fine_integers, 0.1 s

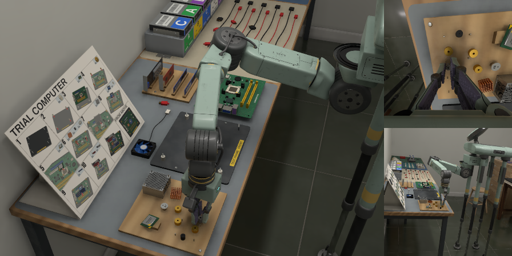R 524 415 24, 0 0 -100, 100 -8 0, 10. Base. Camera 302 1089 936, 26 -71 -65, -94 -33 -1
52355,41526,2435,-23055,-21330,-80,976,0,0,0

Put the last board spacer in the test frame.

52354,41526,3135,-23051,-21333,-73,736,-10,21,1
